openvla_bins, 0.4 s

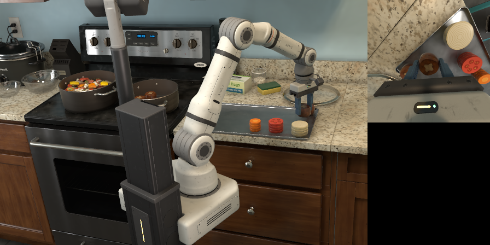R 478 -52 2012, 9 90 43, -84 30 -46, 51. Base. Camera 923, -10 -90 -43

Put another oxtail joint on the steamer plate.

78 75 130 127 115 121 112 128 128 128
